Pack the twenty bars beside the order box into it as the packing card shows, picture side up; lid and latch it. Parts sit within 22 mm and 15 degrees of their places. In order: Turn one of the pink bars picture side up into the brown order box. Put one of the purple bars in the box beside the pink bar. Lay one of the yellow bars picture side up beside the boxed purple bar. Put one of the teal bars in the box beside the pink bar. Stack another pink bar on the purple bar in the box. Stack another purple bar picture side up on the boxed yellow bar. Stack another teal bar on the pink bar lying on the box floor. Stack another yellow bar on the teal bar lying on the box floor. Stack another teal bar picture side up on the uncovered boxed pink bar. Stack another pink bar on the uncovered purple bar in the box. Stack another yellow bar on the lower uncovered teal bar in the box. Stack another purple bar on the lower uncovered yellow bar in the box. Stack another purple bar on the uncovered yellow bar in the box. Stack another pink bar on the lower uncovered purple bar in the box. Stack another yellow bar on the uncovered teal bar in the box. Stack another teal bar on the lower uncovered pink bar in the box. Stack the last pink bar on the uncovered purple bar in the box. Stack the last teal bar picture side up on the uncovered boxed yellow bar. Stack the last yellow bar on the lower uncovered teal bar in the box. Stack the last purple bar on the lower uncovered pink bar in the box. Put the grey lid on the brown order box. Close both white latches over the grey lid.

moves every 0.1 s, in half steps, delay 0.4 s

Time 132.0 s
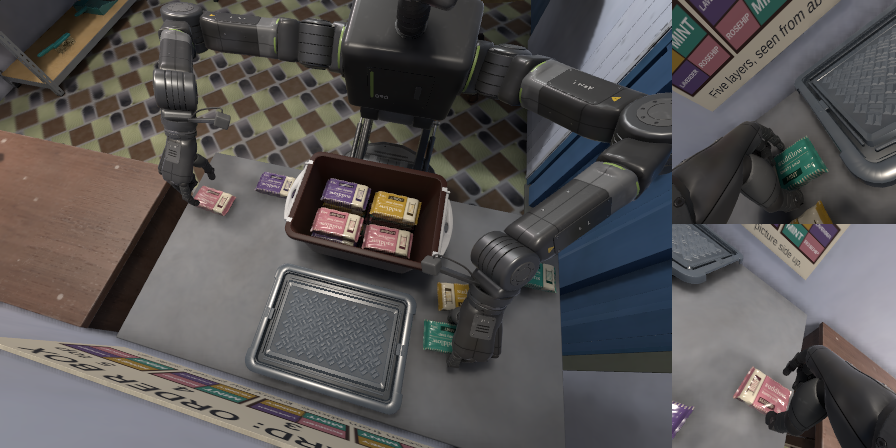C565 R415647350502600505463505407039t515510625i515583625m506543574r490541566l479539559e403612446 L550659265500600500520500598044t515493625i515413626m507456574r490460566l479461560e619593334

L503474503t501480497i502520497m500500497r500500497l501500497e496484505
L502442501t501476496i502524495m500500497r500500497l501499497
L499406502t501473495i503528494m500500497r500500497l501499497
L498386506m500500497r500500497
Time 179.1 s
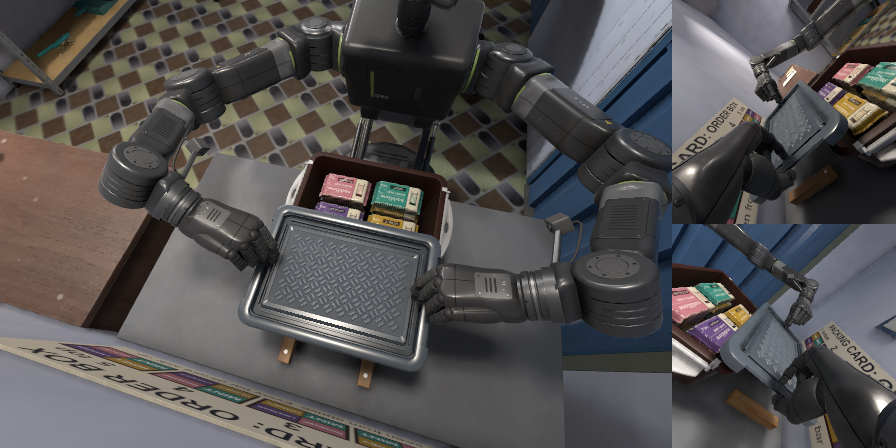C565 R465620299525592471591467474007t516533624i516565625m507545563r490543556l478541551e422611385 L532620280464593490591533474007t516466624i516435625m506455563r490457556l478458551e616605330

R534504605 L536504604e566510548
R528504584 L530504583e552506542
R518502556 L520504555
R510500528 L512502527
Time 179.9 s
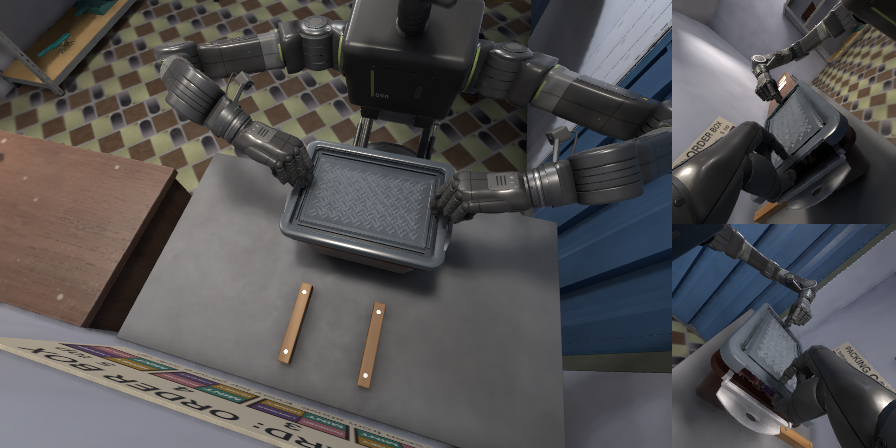C565 R477621337525592471591467474007t516533624i516565625m507545563r490543556l478541551e406615414 L545622317464593490591533474007t516466624i516435625m506455563r490457556l478458551e648608347

R499512502 L501510498t499483494
R499518502 L501518498
R499518502 L502518501
R499514502501500504500 L501516503
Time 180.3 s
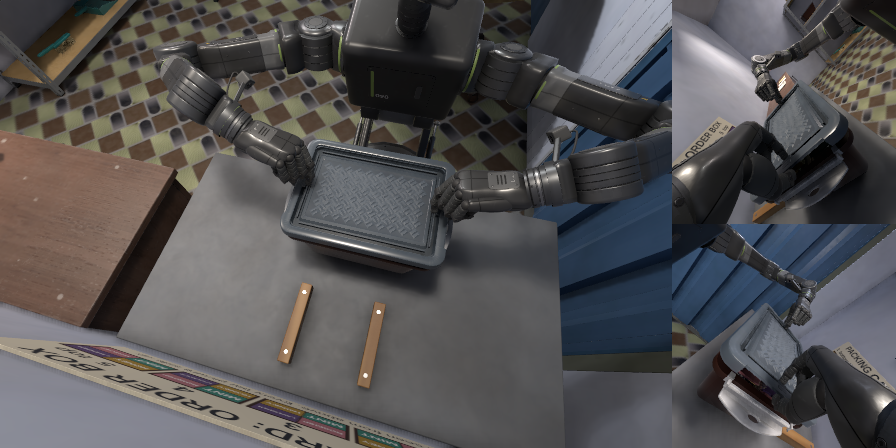C565 R478622337526592471591467474007t516533624i516565625m507545563r490543556l478541551e406615415 L545622317464593491591533474007t516466624i516435625m506455563r490457556l478458551e648609348

R499512502502500507500 L501512503497500495500
R501510503504500514500 L500510500496500486500
R502508501506500521500 L499508502494500479500
R504508501505500523500 L499506502493500477500
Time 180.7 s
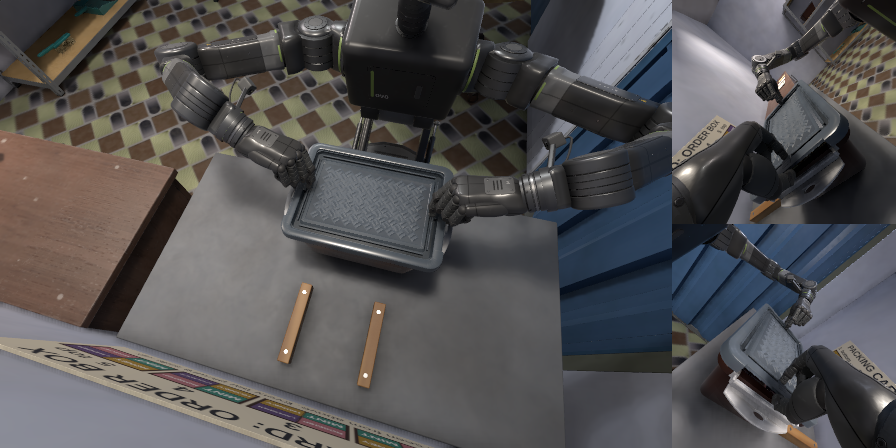C565 R478625337526592471591467474007t516533624i516565625m507545563r490543556l478541551e405616416 L545625317464593491591533474007t516466624i516435625m506455563r490457556l478458551e648610348

R504510501506500521500 L499508502494500479500
R503506503504500514500 L499506502497502484500
Lt499480492
hold
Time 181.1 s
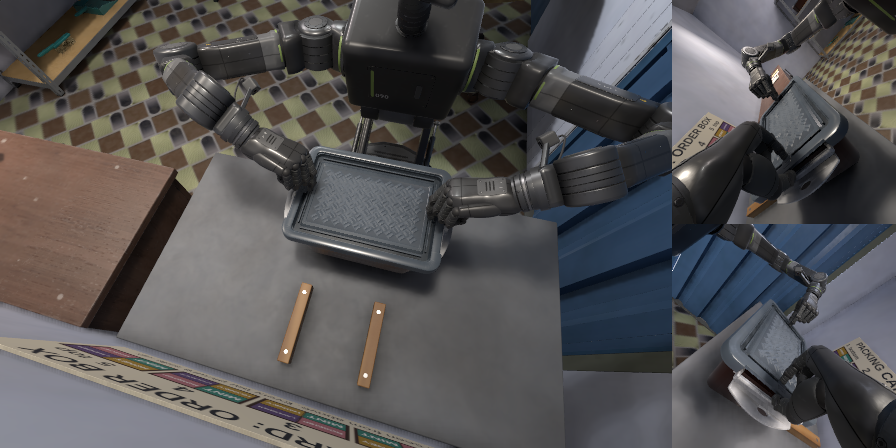C565 R477627337518595473593474473008t516533624i516565625m507545563r490543556l478541551e406615414 L545627317470595489593526473007t516467624i516435625m506455563r490457556l478458551e647609347

hold
R499500502t500511497i501489497 L499502502t500490497i501510498
Rt500501500i500500501 L499500502t501500500i500501500
R502498501t500499500i500501500 L499498502t500501500i500499500
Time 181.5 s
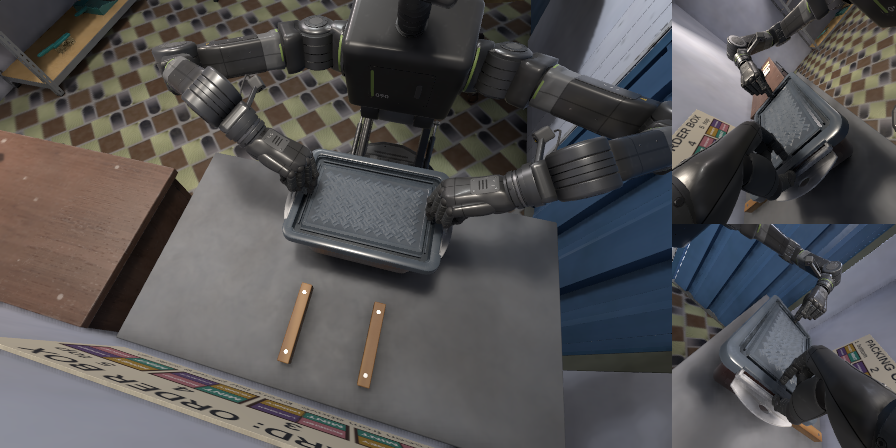C565 R477628337510596475595483472008t515532624i516565625m507545563r490543556l478541551e407613411 L545628317479597486595516472007t515467624i516435625m506455563r490457556l478458551e644606345

R501492503498500499500t500498500i500501500 L501494503497498501500t500502500
R499482504487502489500i500501499e492502525 L505482506490496518500t500502500i500499500
R495472509473504479500t500498500i500502500 L510472507485494535500t500503500i500498500
R487478515472502468500t500490500i500508500m500499504r500500503l500499502 L519478506493496542500t500511500i500491500m500501504r500502504l500501503
R479492512480500462500t500485500i500513500m500498507r500499504l500498505 L525494502504498541500t500516500i500485500m500500506r500501503
R473506506487500460500t500484500i500514500m500498507r500498507 L525508493511500539500t500516500i500486500m500500506r500502507l501502506
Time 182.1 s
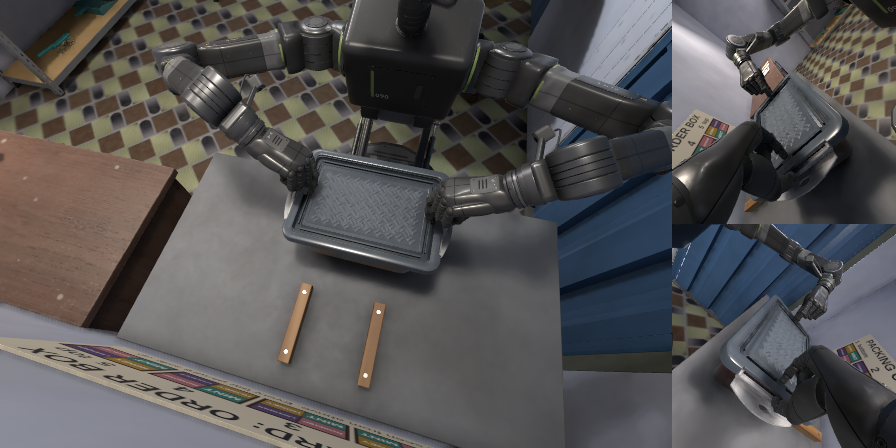C565 R477628337509596475595484472012t515530624i515567626m507545563r490543556l478541551e407613411 L545628317479597486595516473011t515469624i515432625m506455563r490457556l478458551e644606345

R473514506489500461500t500489500i500508500m500500506 L524512491511500539500i500493500m500500506r500501504l500501503
R476520509489500463500m500500504r500501503l501500502 L523518493511500539500m500501505r500500504l500500503e532532539
R481522508490500465500m499500503r500500502 L522522497511500537500r500500502l500500502
R488520505493500470500r500500502l501500502 L513522498509500530500r500500502
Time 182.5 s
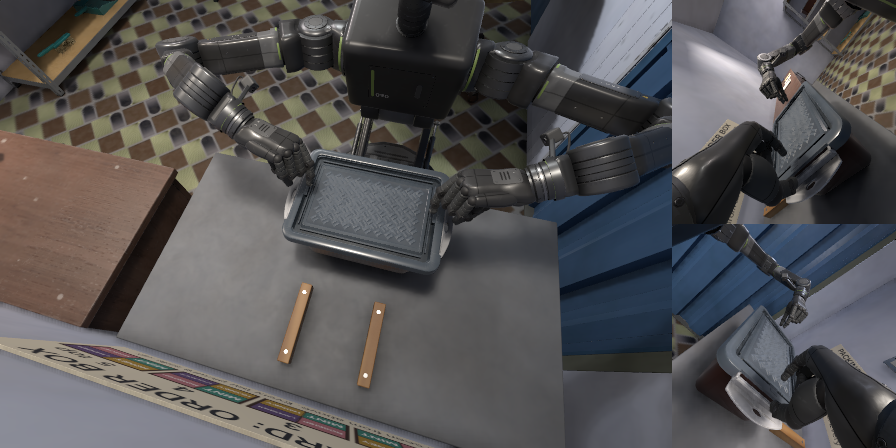C565 R476624338527588460589461475024t515521625i515575626m507544567r490542559l478540554e404618423 L547624318456588481589539474025t515479624i515424625m506456567r490458558l478459553e654613353

R493516502495500477500m500500501l500500502 L507516498506500521500m500500501r500500502l501500501
R497514501495500482500r500499501 L502514501505500516500r500500502l501500501e501530504
R497514501495500484500r500499501 L501512503505500516500r500501501e499546504
R504514501495500484500e503524505 L497514503505500516500r500501501e497554503
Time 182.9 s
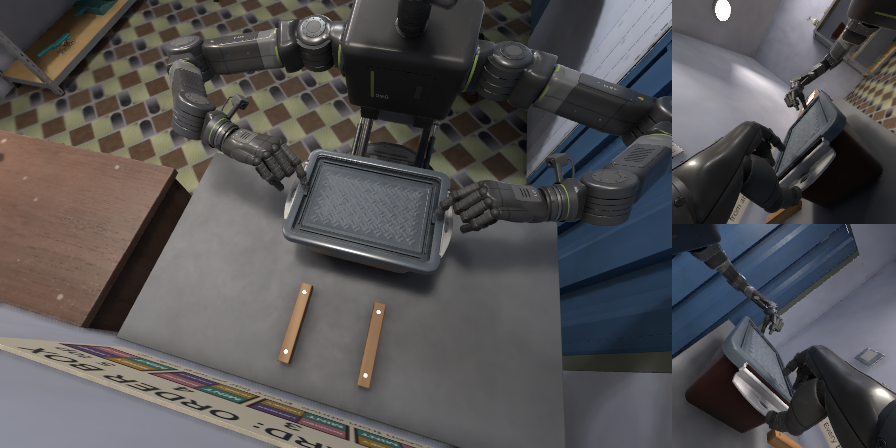C565 R471627339549574454575438479038t515510625i515583626m506543573r490541564l479539557e403625433 L551627316434574487575563478038t515489624i515416625m506456573r490459564l478460557e660620361

R511514499495500484500e504534499 L492514504503500516500l500501501e494552500
R515504499497500489500e504532493 L486506506503500511500e490542497
R518492497e504520489 L483494507e490526493
R510480501e501510490 L492480506e494512494
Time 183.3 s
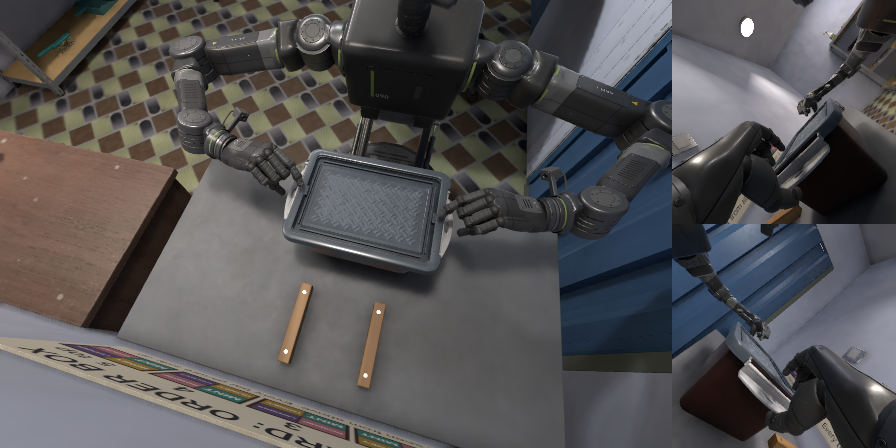C565 R471630339559565451565427481038t515510625i515583626m506543574r490540566l478539559e403628437 L552630316424565490565573481038t515489624i515416625m506456574r490459566l479460559e661626363

R494474505e501506496 L508474501e499506497
R487466507t500503500e501504498 L515466499e498504499
R490460505t500505500e502504494 L511462499e497506497
R499460502e502508488 L502462501t501497500e490508491
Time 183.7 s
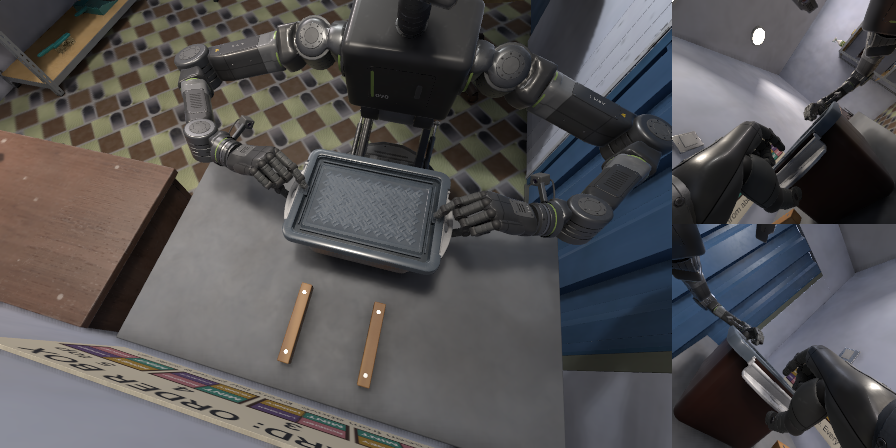C565 R473631338564559450559421483039t515510625i515583626m506543574r490540566l478539559e404634436 L549631316420559491559579483038t515490624i515416625m506456574r490460566l478461560e660634363

R504462499t501504500e502510482 L495462503e488512486
R513464498499500502500t501503500e503508476 L488462505e483510480
R522468497500500506500e501502469 L479468508497500495500t501498501e481508475
R532472493503500511500 L469472511497500489500t500498501e477498467
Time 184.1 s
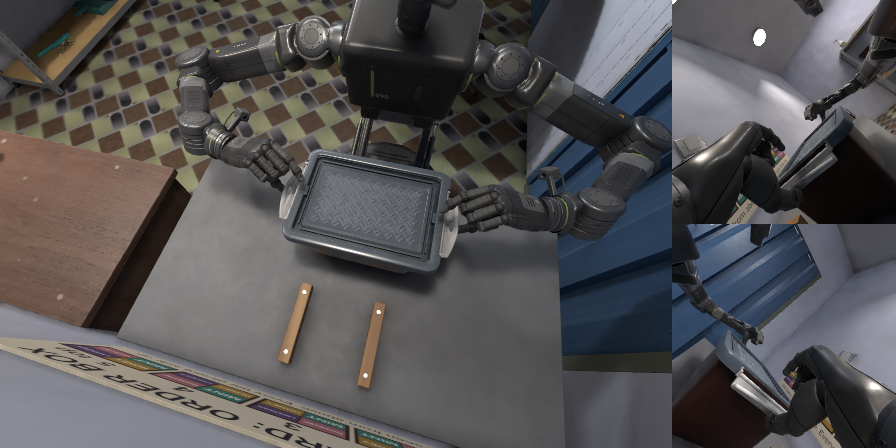C565 R472625339563559450559421483040t514508624i515583626m506543574r490540566l478539559e404634436 L551625316420559491559579483040t514491624i515416625m506456574r490460566l478461560e659635363

R538482491504500514500 L464480514495500484500
R541488490505500518500 L462488515493500481500
R543496491507500525500 L460498514493500477500
R536504493508500528500t500499500 L465506512492500472500
